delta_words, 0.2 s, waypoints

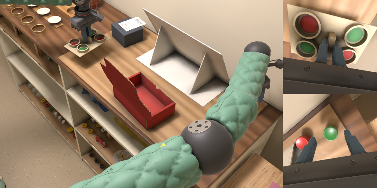R 439 846 816, 24 97 8, 33 -1 -94, 64. L -232 826 1128, 0 100 0, -67 0 -74, 11. Base. Camera 939, 1 72 69, 100 -1 0

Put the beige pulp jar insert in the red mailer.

R right 1 down 1 L right 48 up 22 near 35 ccw 11 close 3
